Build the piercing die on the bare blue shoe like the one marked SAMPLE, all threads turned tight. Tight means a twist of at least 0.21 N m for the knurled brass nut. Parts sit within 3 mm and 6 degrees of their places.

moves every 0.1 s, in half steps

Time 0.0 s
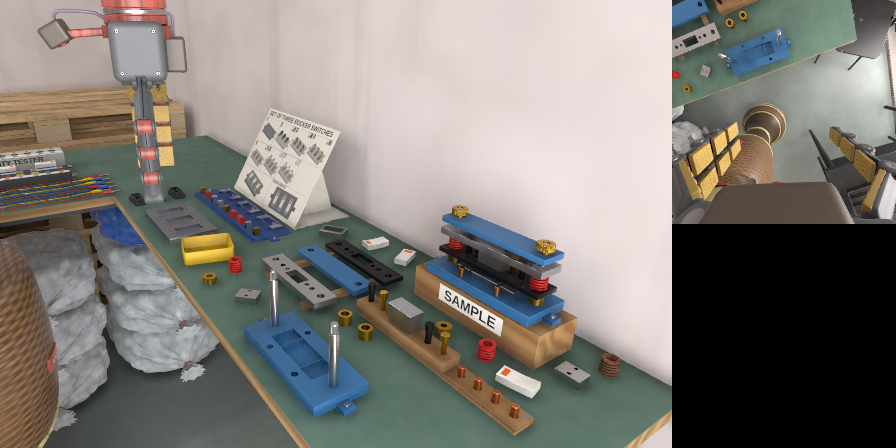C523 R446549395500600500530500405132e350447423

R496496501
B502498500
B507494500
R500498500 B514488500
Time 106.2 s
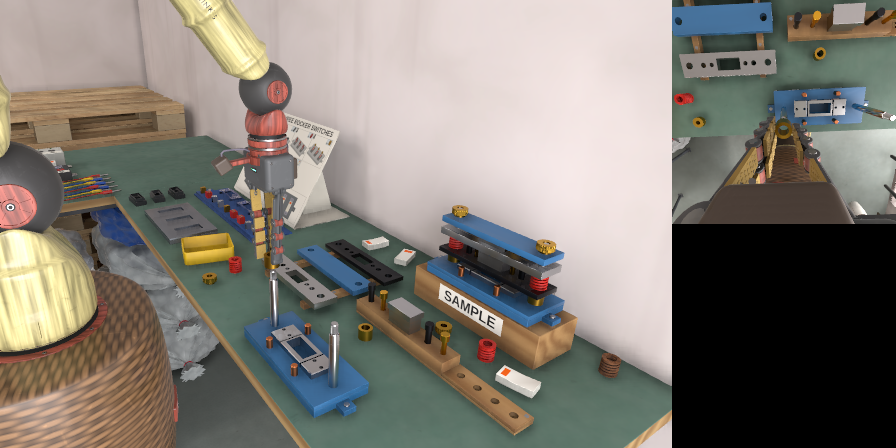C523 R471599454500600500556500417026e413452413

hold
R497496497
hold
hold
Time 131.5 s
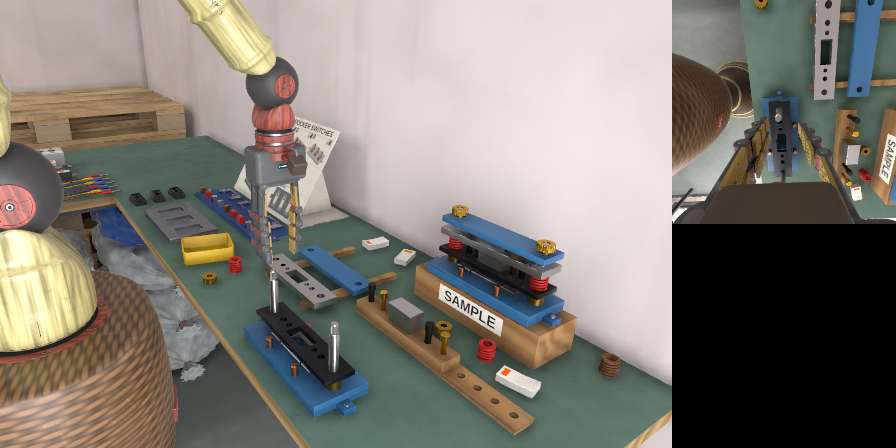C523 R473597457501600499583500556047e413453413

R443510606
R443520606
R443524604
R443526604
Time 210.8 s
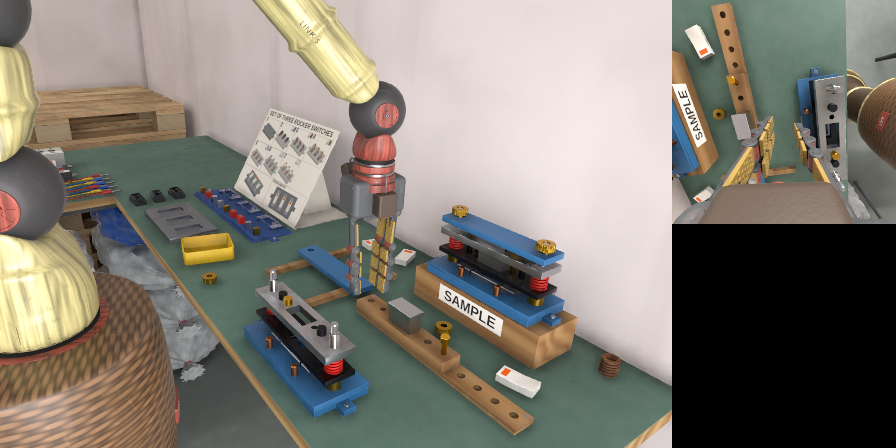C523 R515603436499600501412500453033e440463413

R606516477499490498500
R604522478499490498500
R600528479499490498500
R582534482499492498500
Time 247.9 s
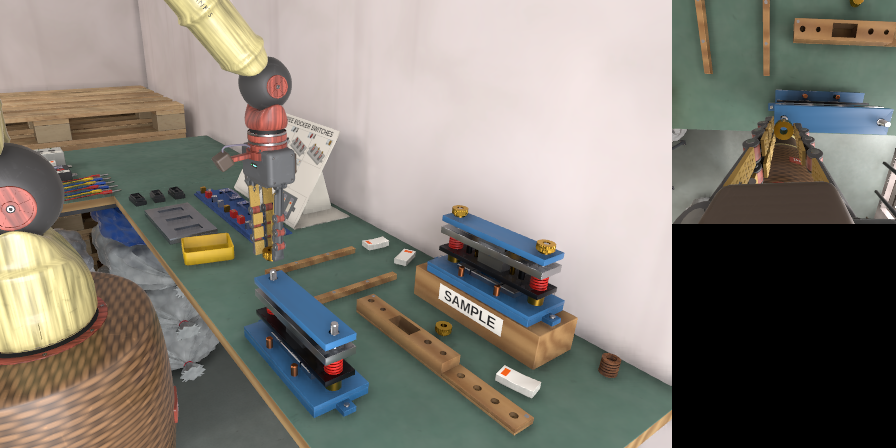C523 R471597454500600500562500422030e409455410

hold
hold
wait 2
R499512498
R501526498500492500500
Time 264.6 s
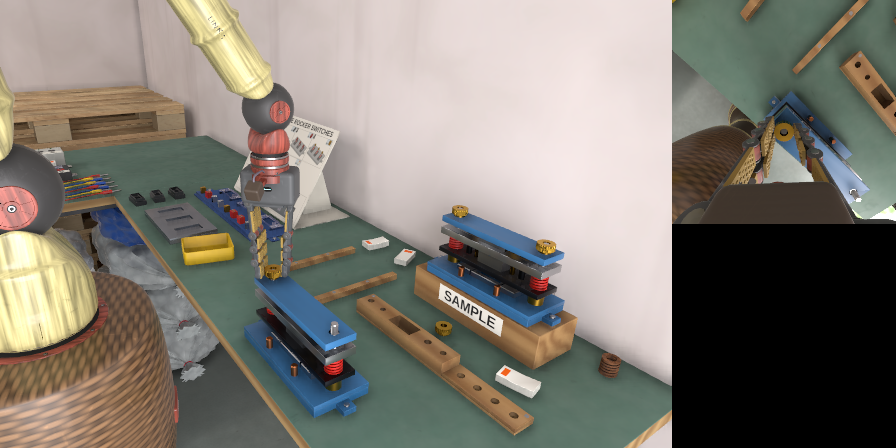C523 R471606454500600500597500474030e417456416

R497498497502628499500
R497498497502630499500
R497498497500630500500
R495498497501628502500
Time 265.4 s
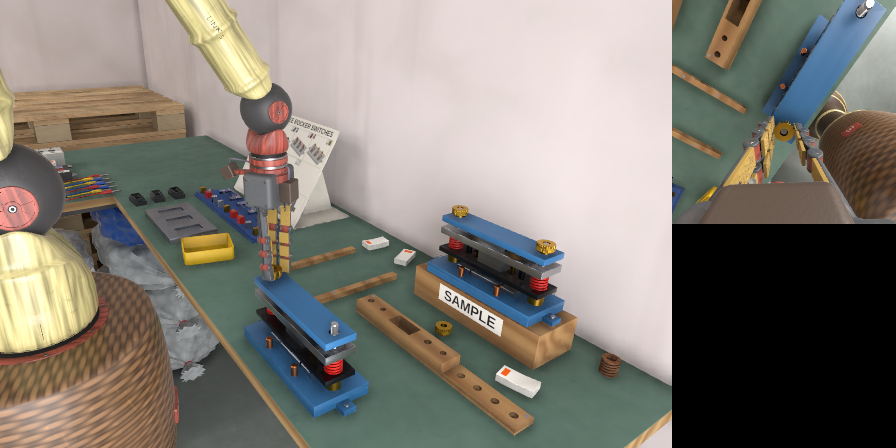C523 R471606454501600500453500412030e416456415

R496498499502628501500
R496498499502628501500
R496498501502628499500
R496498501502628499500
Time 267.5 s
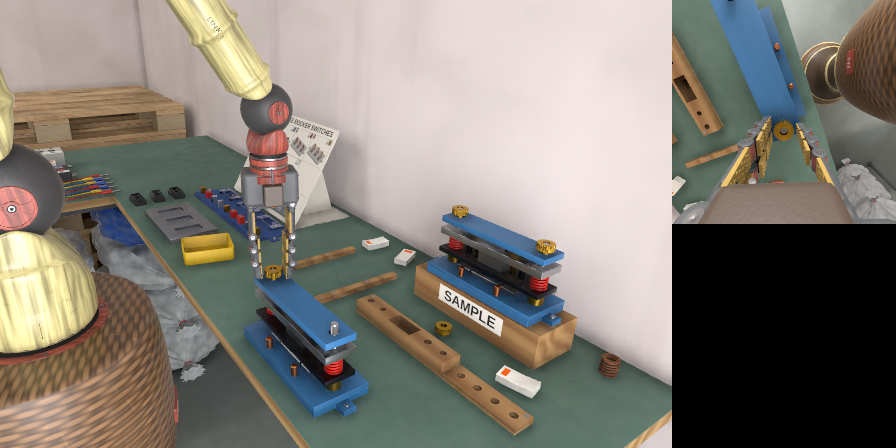C523 R471607454500600500407500463039e417456416

R499498498500372500500
R498498499500372500500e500504500
R498496499500372500500
R497496497500370500500
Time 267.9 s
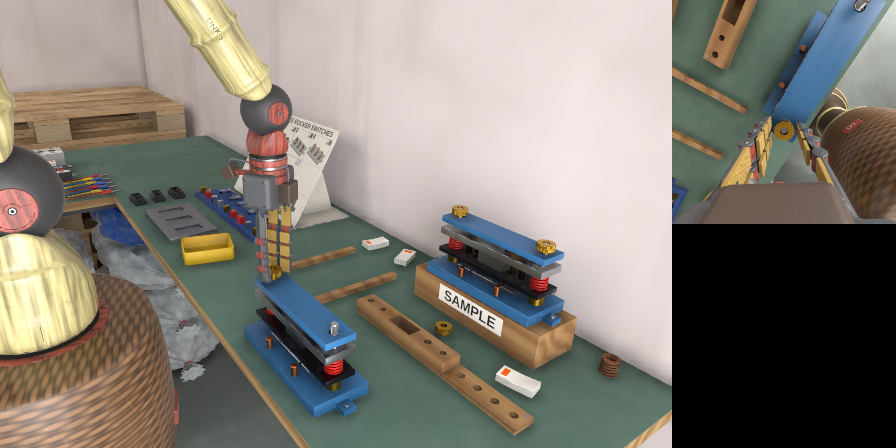C523 R471607454500600500471500404039e416456415

R499496496500370500500
R499498496500372500500
R499498498500372500500
R499496498500372500500
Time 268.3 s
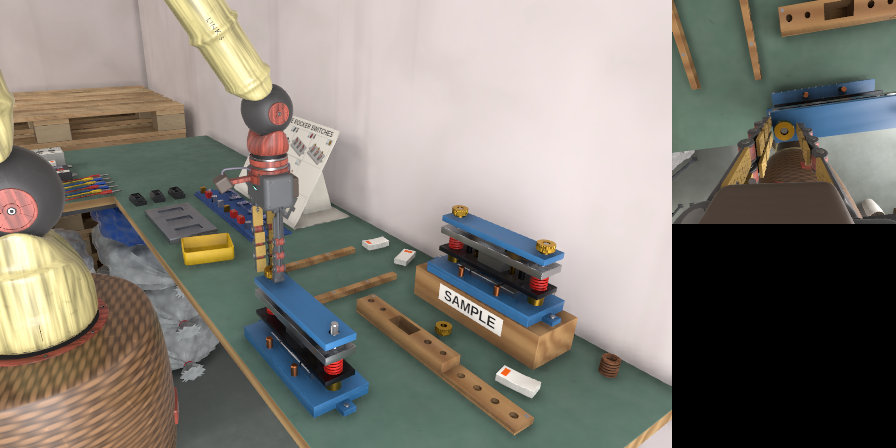C523 R471607454500600501557501418039e417456415

R499496496500372500500
R499496496500372500500
R499498496499372498500
R499498498499372498500
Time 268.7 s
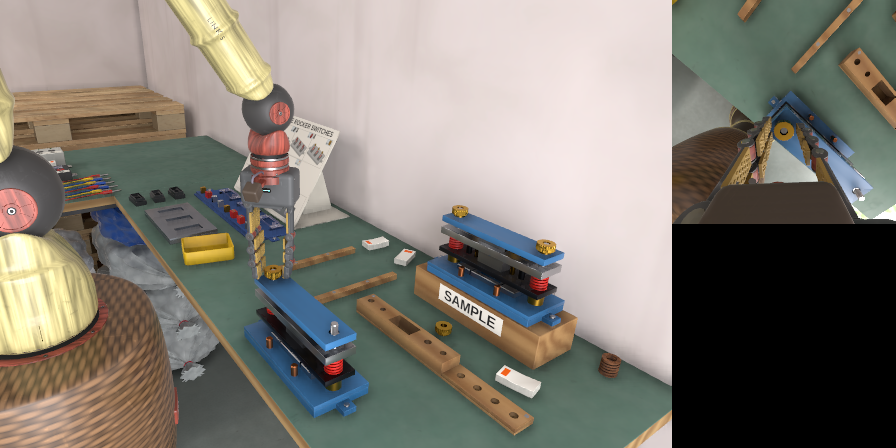C523 R471607454500600500600500493039e417456415

R498498499500372500500
R498496499500372500500
R499496496500372500500
R499496496500372500500
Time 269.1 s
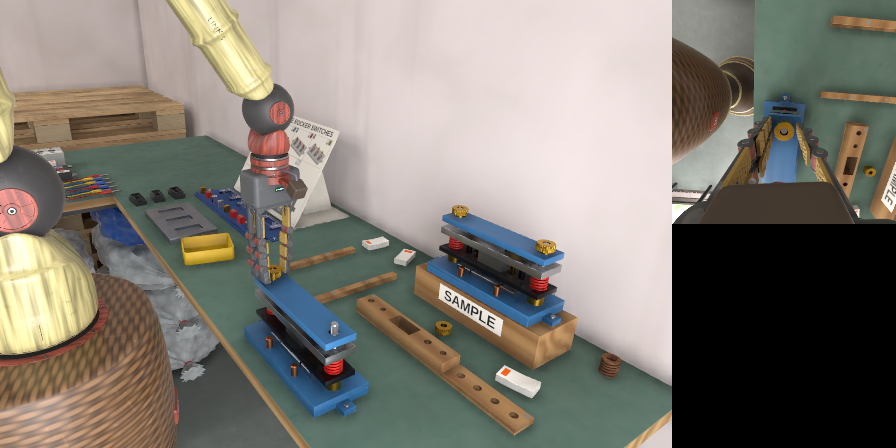C523 R471607454499600500567501574039e417456415

R499498496500372500500
R498498499499372498480
R498498499499372498500
R497496497500380500500
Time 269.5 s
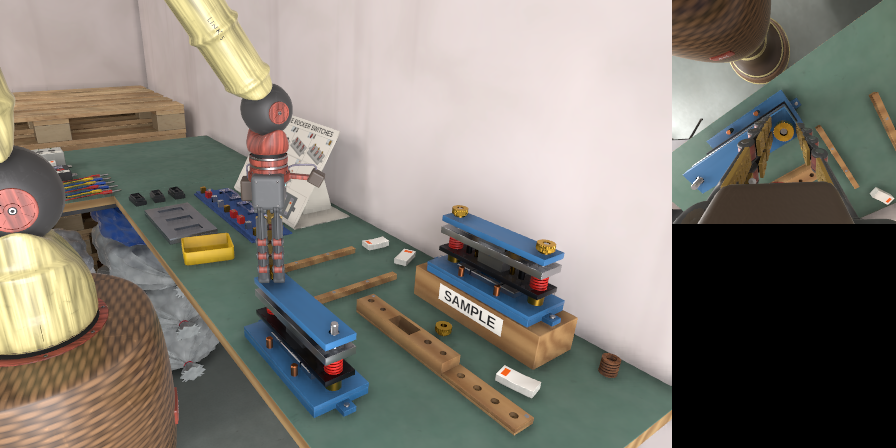C523 R471607454500600499485501599037e417456416

R499496496500420500500
hold
hold
hold
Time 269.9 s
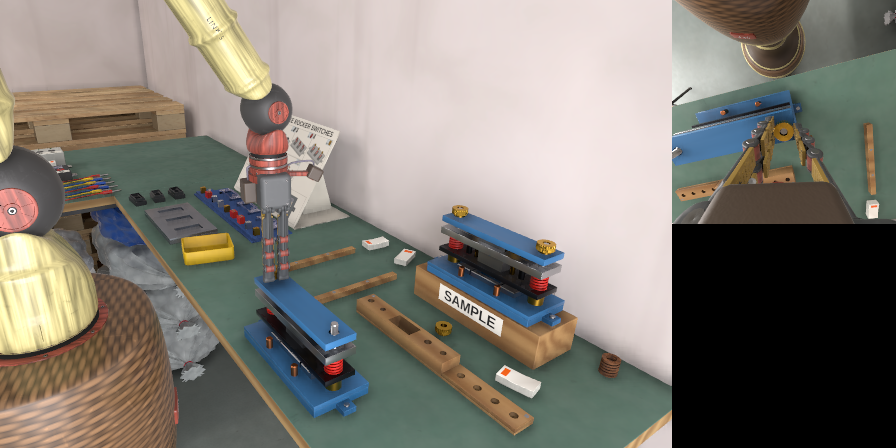C523 R471607454500600499461501592030e416456416

R499498496500500500500
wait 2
R499498496500550500500
R499498496500600500500
R499498496500628500500
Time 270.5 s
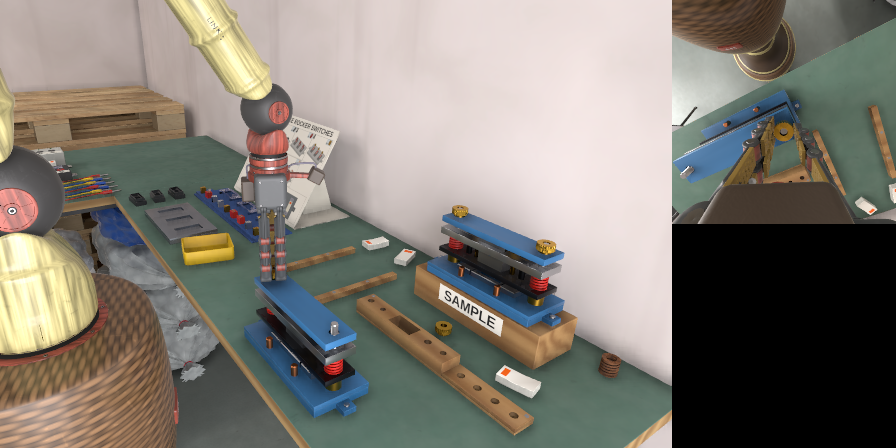C523 R471607454500600499492501600030e417456416

R499498496502630499500
R499498496502630499500
R499498496502630499500
R498498494500630500500
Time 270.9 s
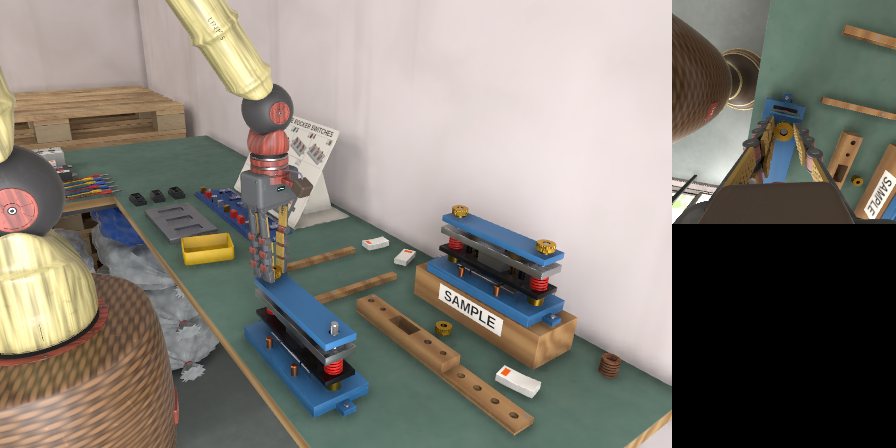C523 R471607454500600500573500568030e417456416

R498498494500630500500
R498498494500630500500
R496498495502630499500
R496498495502630499500
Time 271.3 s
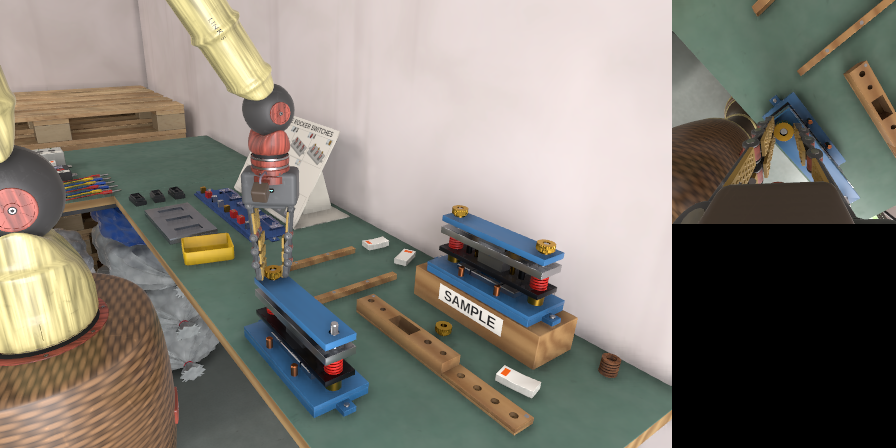C523 R471607454500600500599500486030e417456415

R496498495500630500500
R497498497501630502500
R497498497501630502500
R497498497501630502500
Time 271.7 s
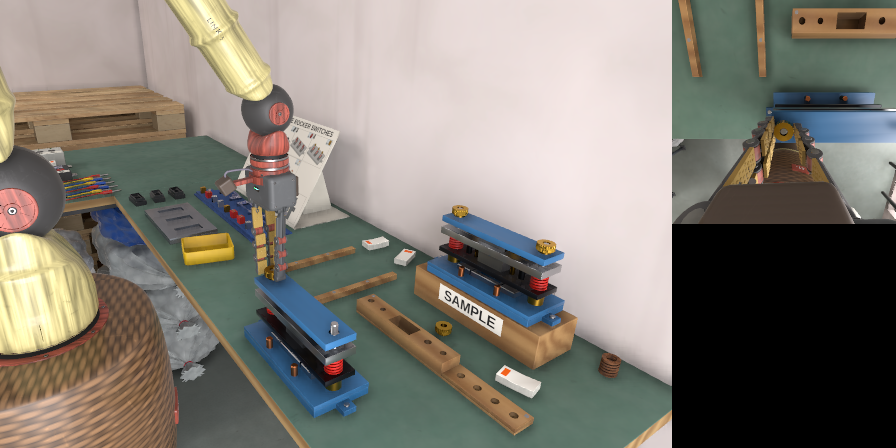C523 R471607454500600500550500414030e417456415

R497498497500628500500
R497498497500628500500
R497498497502628499500
R498498499502628499500
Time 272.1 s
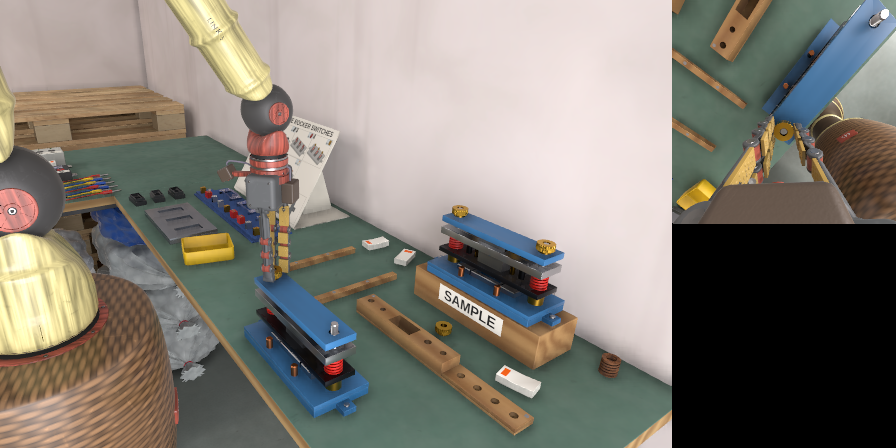C523 R471607454500600500464500407030e417456415

R498498499502628499500
R498498499502630499500
R498498499502630499500
R498498499502628499500
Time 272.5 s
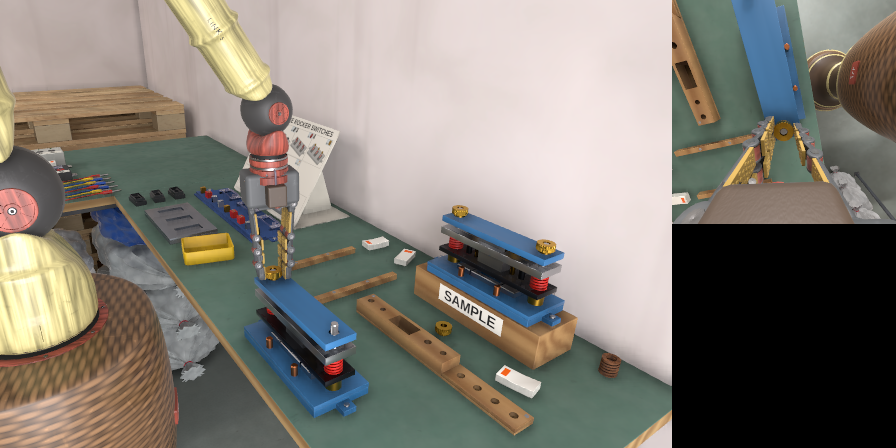C523 R471607454500600499404500470030e417456416

R499498498502628499510
R499498498502628499509
R499498498502620499500
R499498498502580499500
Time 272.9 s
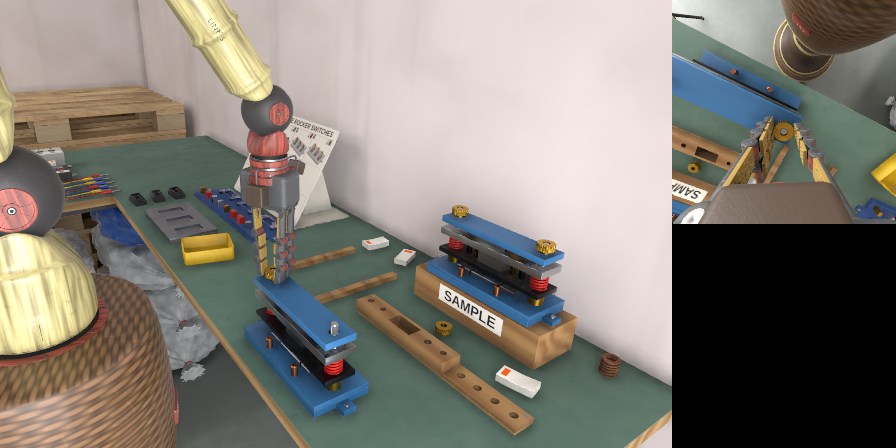C523 R471607454500600500416500554036e417456416

hold
hold
hold
hold
hold
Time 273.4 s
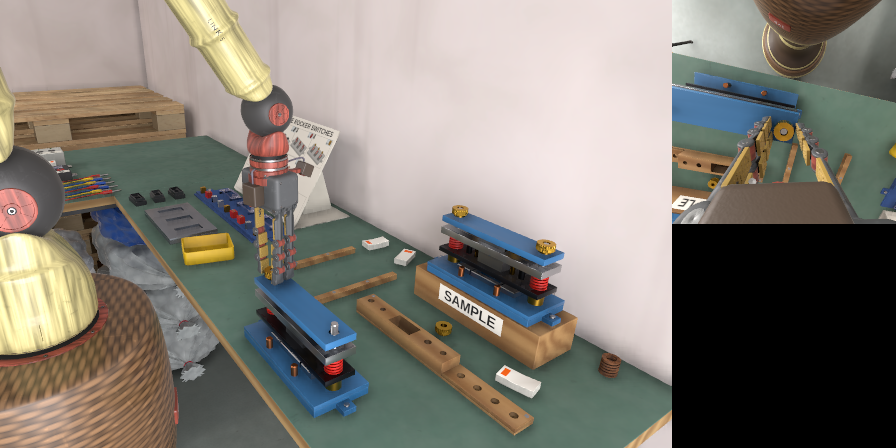C523 R471607454500600500425500566039e417456416

R501476496
R505456496500494500509
R524442497500478500500
R546452499498458501500
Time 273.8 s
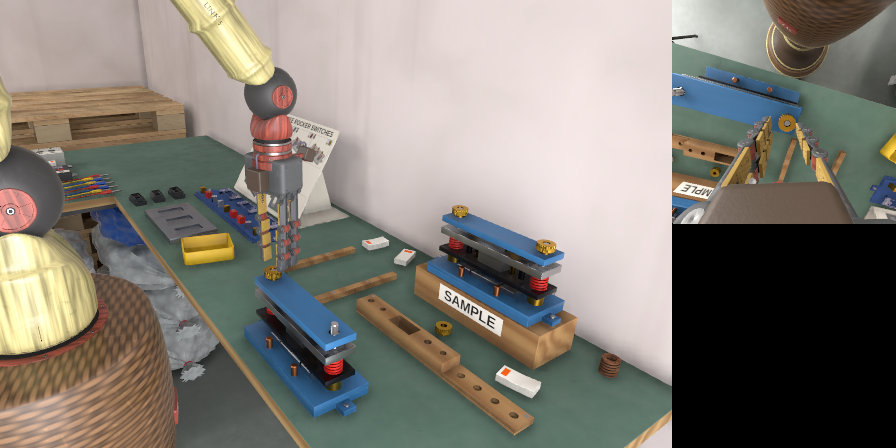C523 R474599454500600500419500558040e414454413

R580476502500436500500
R601508504500418500500
R613526502500406500500
R613530502499404498500
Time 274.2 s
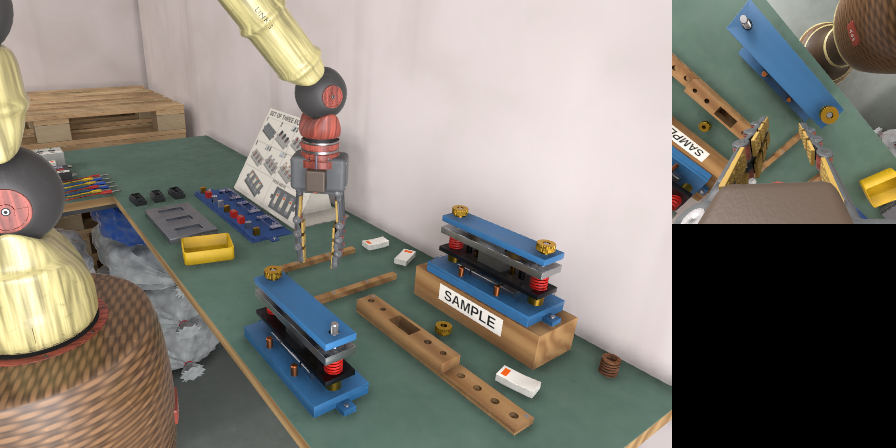C523 R495601455499600500400499504048e427458418

R613530500499404498500
R610530499499404496500
R611530501501402498500
R611532501501404498500
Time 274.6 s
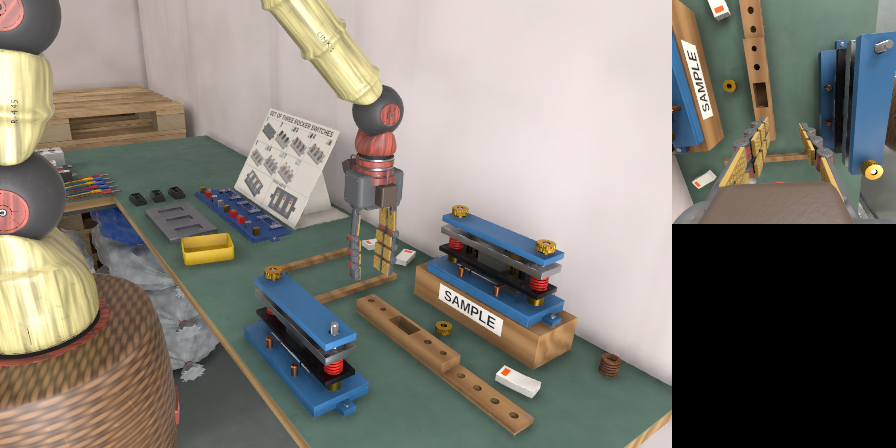C523 R518608456499600500420499441048e445466423

R611536501501404498500
R611540501501406498500
R607544502501408498500
R602550501501412496500
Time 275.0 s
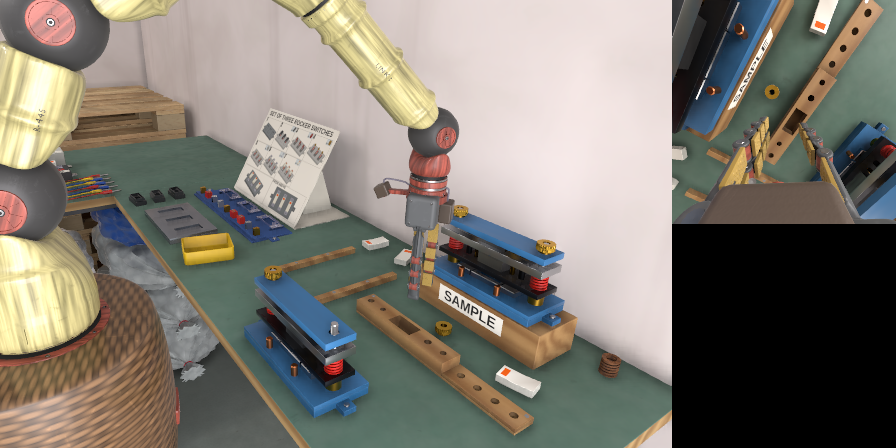C523 R540617457498600500472500404048e463478427

R585556500501426496500
R565558500499444496500
R535548500499466498500
R515534500501484498500
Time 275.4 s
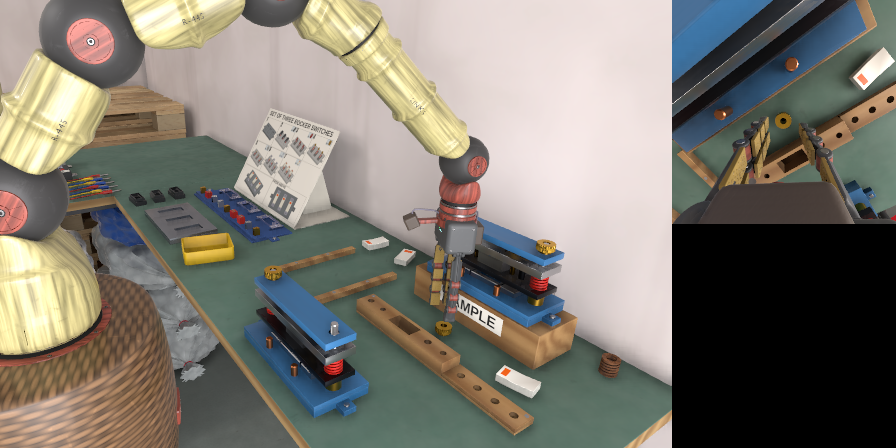C523 R552628458499600500506500400048e475491429

R502516499
R497506497
hold
hold
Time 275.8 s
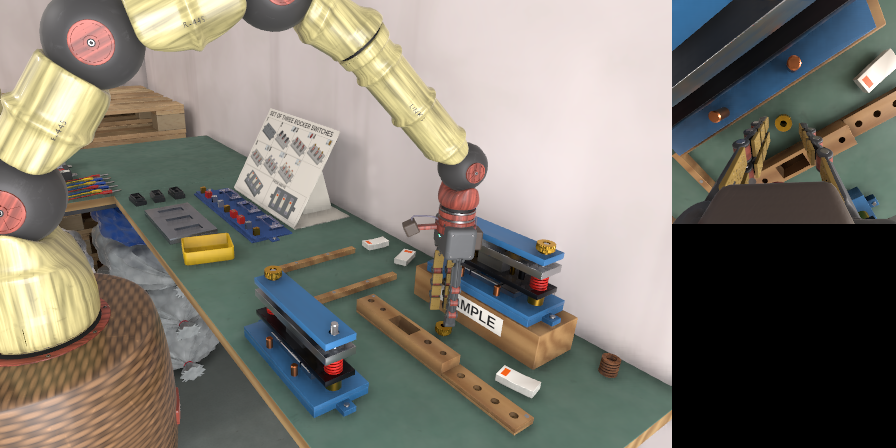C523 R552630458500600501507501400048e475492429

hold
R498514499
R497530497
R497538497
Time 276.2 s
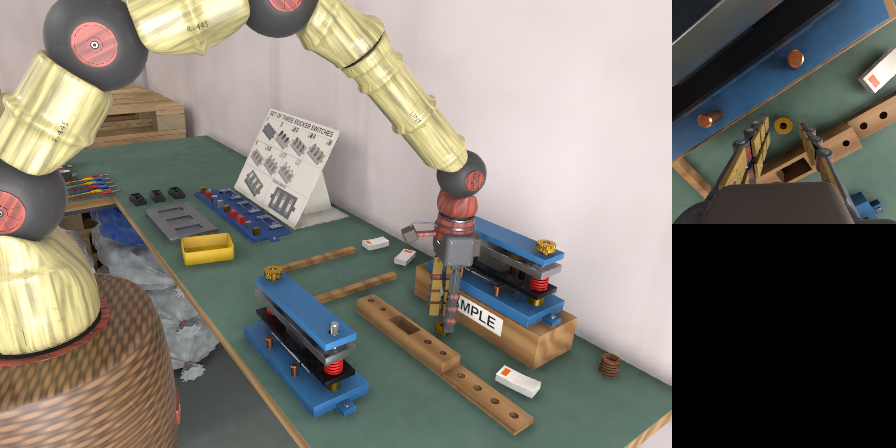C523 R552634458500600501507501400048e477494430

R499530498499500498500
R497516497
hold
hold
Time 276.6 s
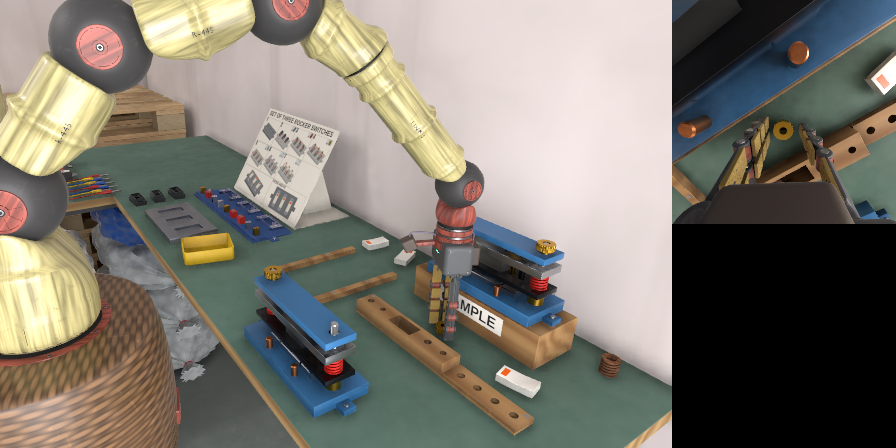C523 R552637458500600500507500400048e478497430

R497496497500500500471
hold
hold
hold
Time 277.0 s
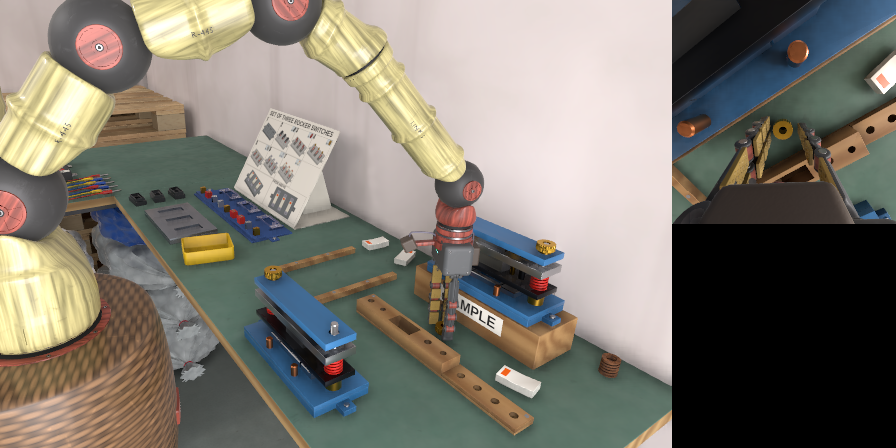C523 R552637457500600500507500400041e478497430

hold
hold
hold
hold
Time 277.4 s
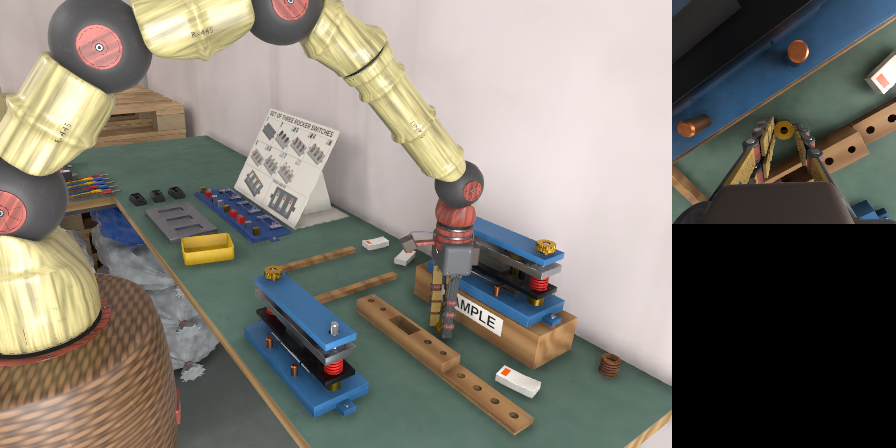C523 R552637457500600500507500400031e478497430

hold
hold
R497476497
R491454492
R477426480
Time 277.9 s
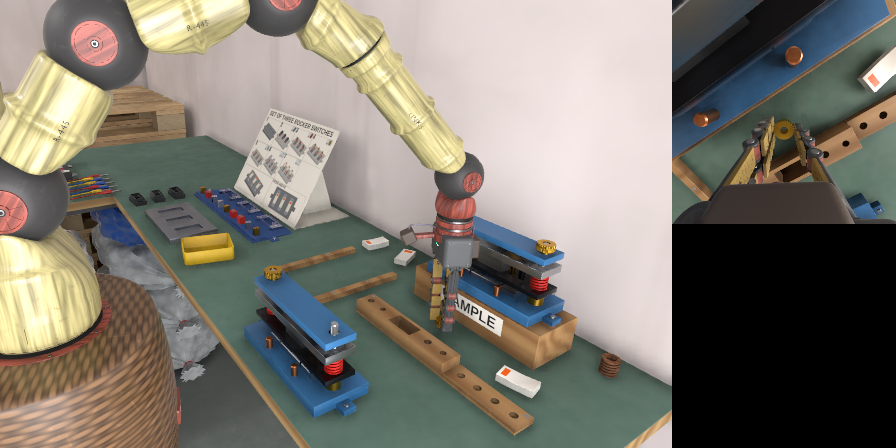C523 R551632457501600500507500400031e476494429

R458414464500498500500
R444410452501496502500
R433416442501496502500
R428428438499496502500
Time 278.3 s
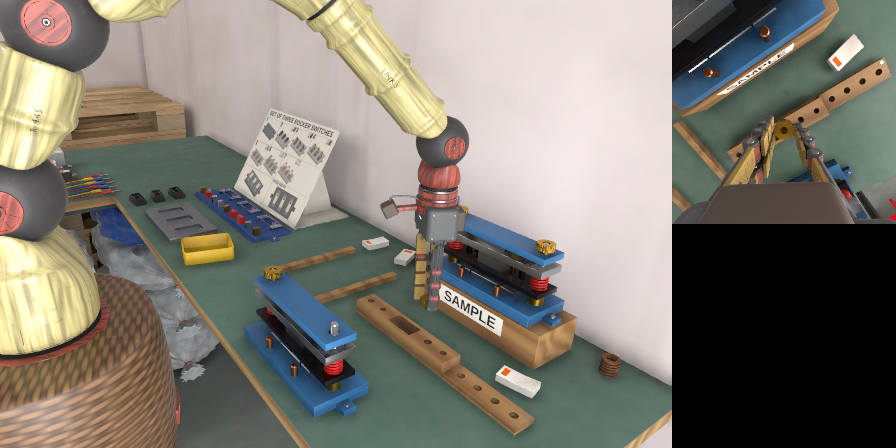C523 R539615447501600501509501400031e464479423

R423434435499496502500
R420442432499496502500
R417444429499496502500
R416448427499496502500
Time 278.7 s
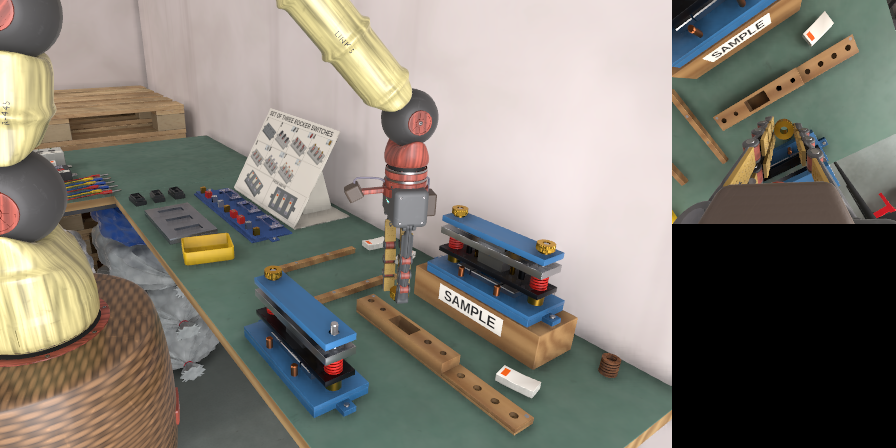C523 R524604434501600501512500401031e448466414

R416450427499496502500
R414454427499496502500
R415458429499496502500
R420470434499496502500
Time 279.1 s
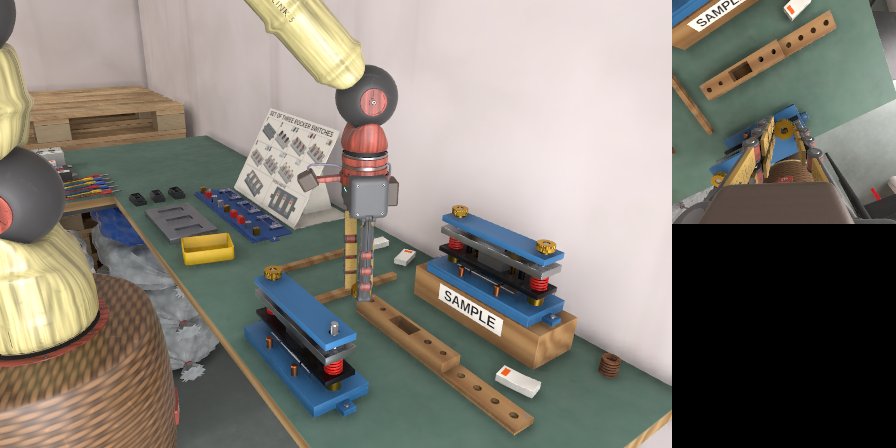C523 R507596420501600501515501401031e431457407

R433484440499496502500
R453502460
R474512476498498501500
R488512489
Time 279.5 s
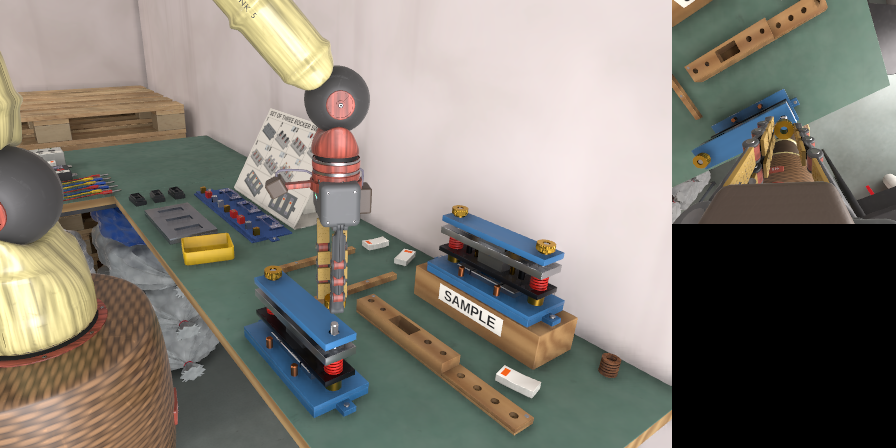C523 R499596412500600500517500401031e423455404

hold
hold
hold
hold
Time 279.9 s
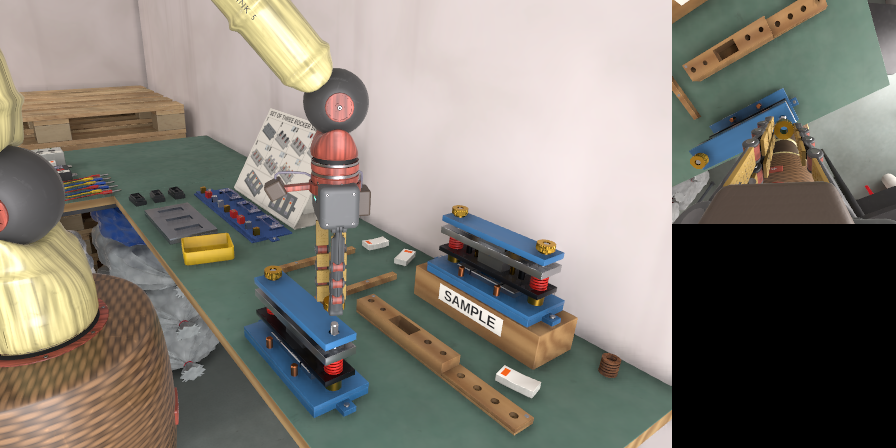C523 R498597412500600500517500401031e422455403

hold
hold
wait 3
R498512501
R498526501500492500500
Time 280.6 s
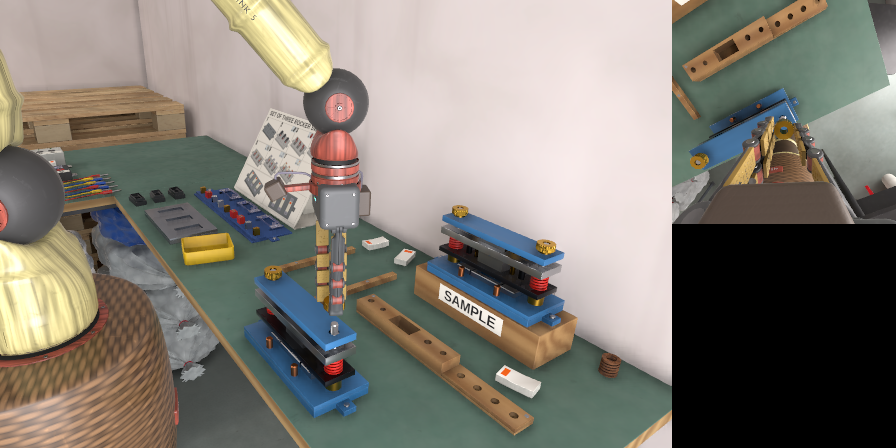C523 R498597412500600500517500401031e423455404

R498530501500456500500
R500522500500414500500
R499512498500390500500
R499504498500386500500
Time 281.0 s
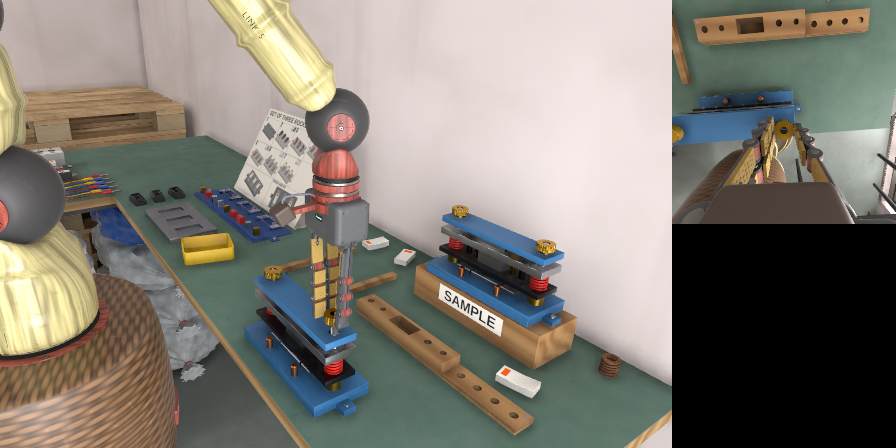C523 R499603413500600500562500421031e427457404

R499498498500386500500
R501498498500386500500
R501498496500386500500
R498498494500386500500
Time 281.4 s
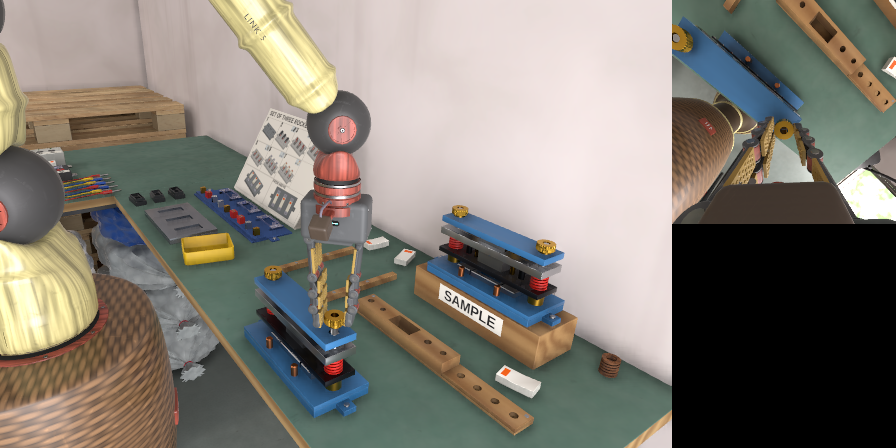C523 R499604412500600500599500489031e428457404

R496498499500386500500
R494498502500386500500
R498500501500384500500
R498502501500384500500
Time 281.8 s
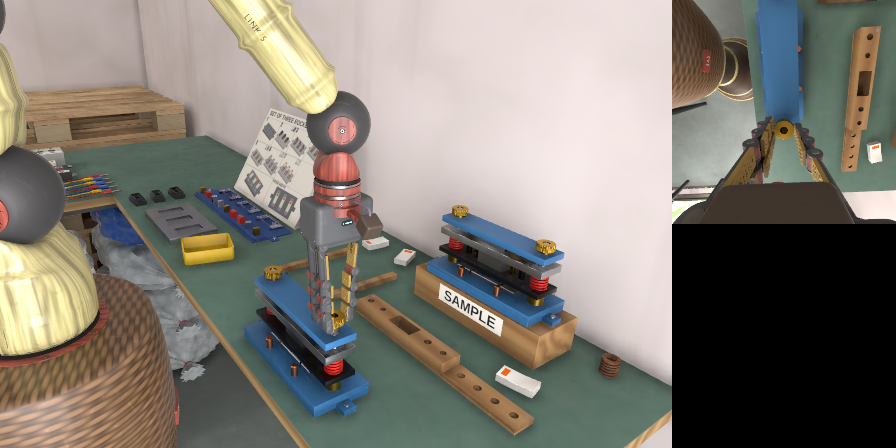C523 R499604413500600500577500564030e428457404

R498506501500386500500
R498508501500394500500
R498506499500430500500
R498502499500470500500
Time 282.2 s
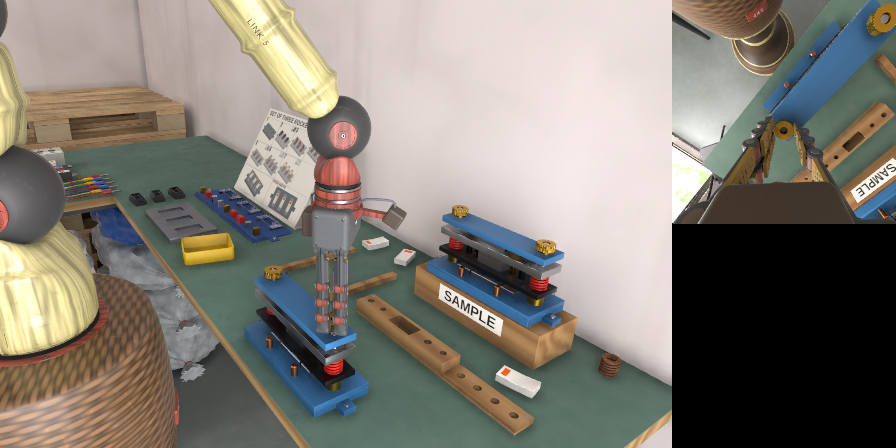C523 R499605413500600500519500598031e429458404

hold
hold
R497502497500548500500
R497502497500598500500
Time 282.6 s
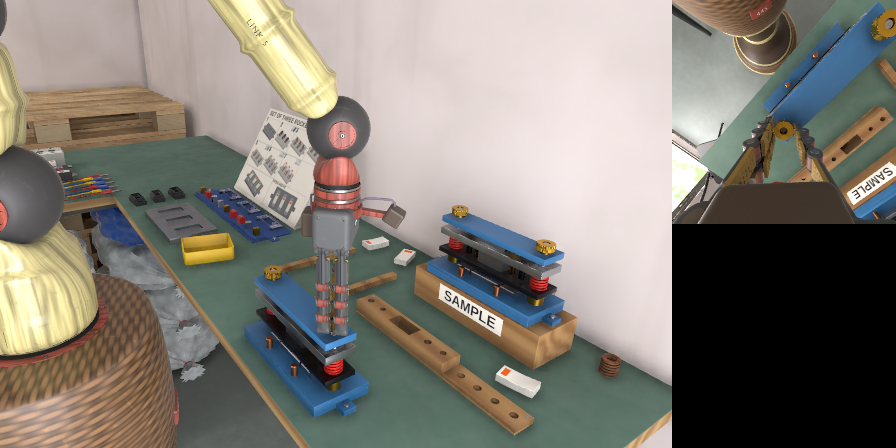C523 R499605413500600500526500597030e429458404

R498502499500628500500
R498502499500630500500
R498500499502630499500
R498500499502630499500
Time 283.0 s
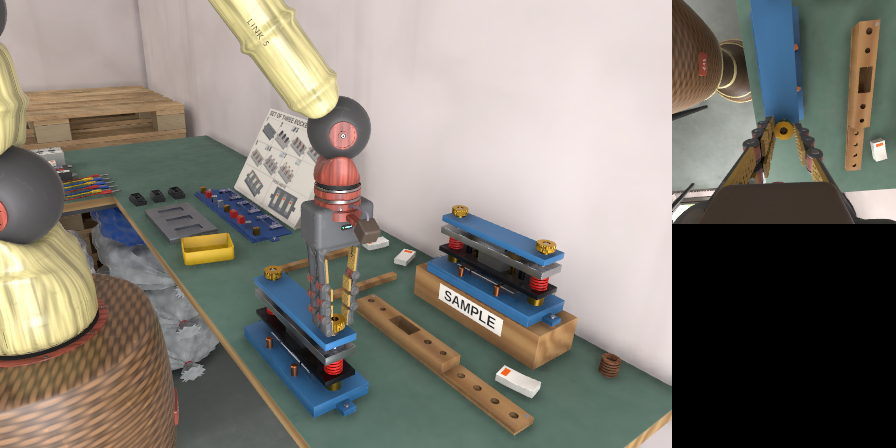C523 R499605413500600500591500542030e429458404

R498500499502630499500
R498500499500630500500
R498500499502630499500
R498500501502630499500
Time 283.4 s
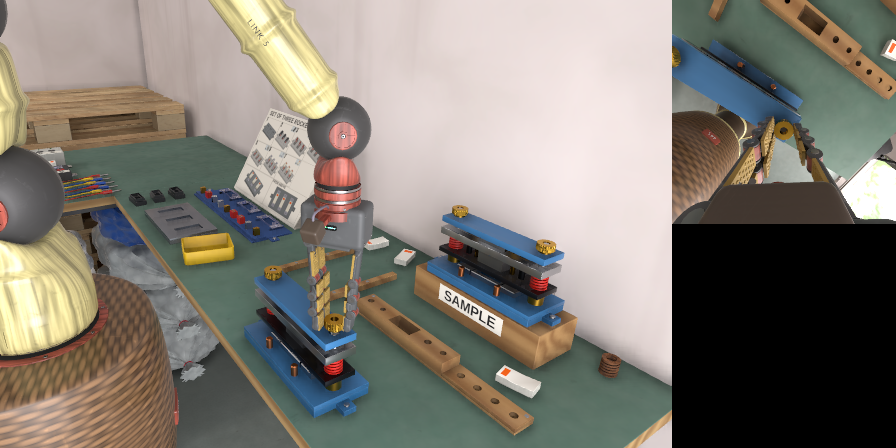C523 R499605413500600500590500456030e429458404

R500500500502630499500
R500500500500630500500
R500500500500630500500
R500500500500630500500
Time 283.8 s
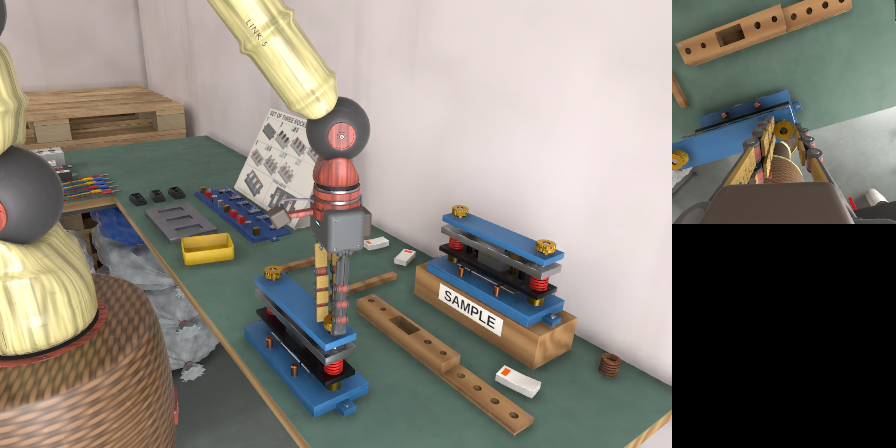C523 R499605413500600500522500402030e429458404

R500500500501630498500
R499500498501630498500
R501500498499630498500
R501500498500630500500
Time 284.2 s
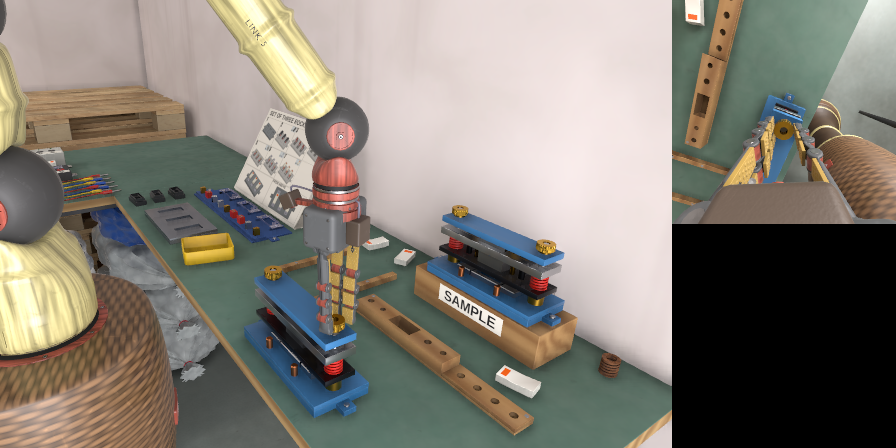C523 R499605413500600500438500421030e429458404

R501500498501630498500
R501498498501630498500
R501498498501630498500
R501498496499630498500
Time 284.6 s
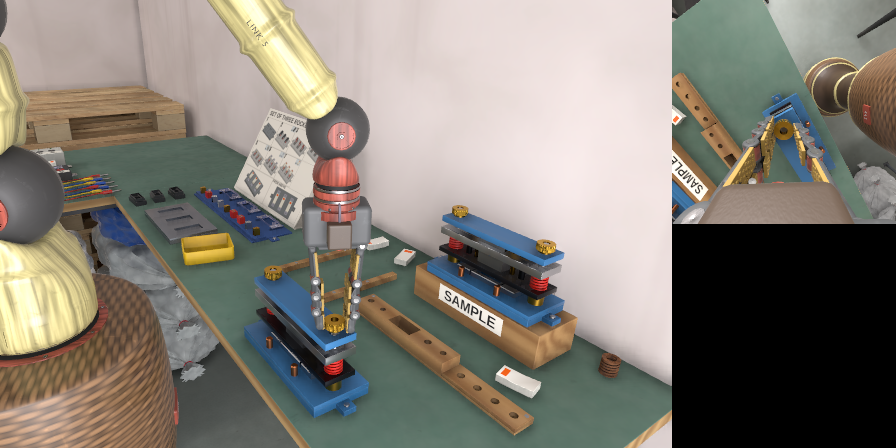C523 R499606413500600500400500499030e429458404

R499498496499630498500
R499498496499628498510
R499498496501628498509
R499498496499620498500
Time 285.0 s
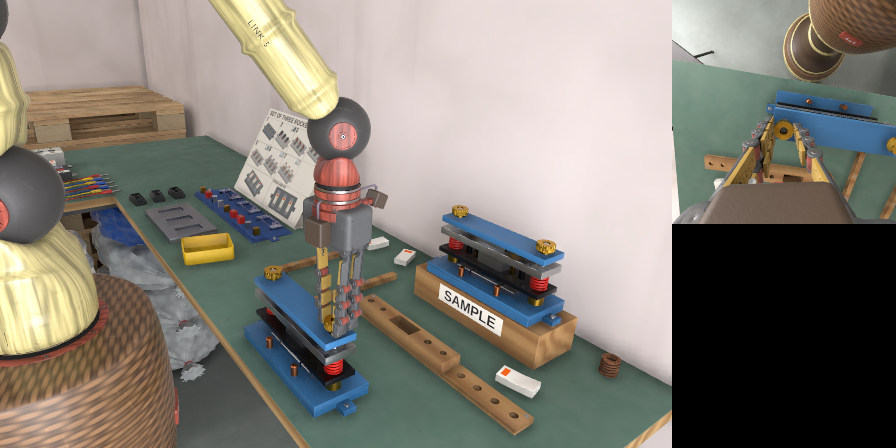C523 R499606413500600500436500577030e429458404

R499498496500578500500
R499498498500532500500
hold
hold
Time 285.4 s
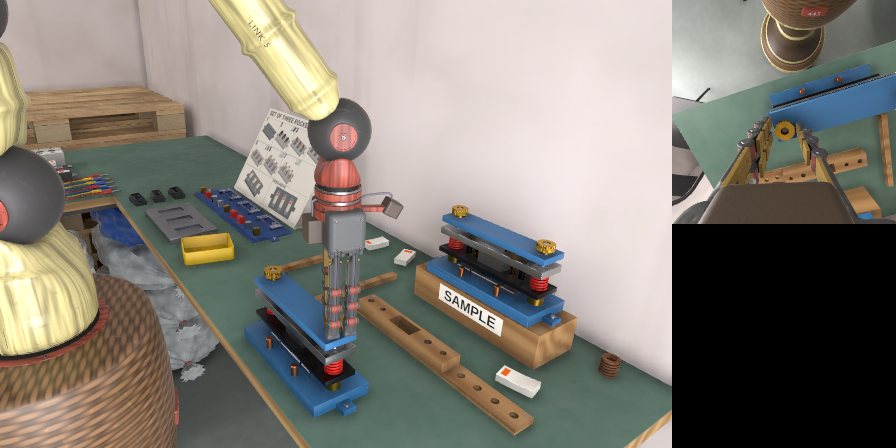C523 R499606413500600500467500594039e430458404

hold
hold
hold
R498498499500450500500
R498498499500400500500
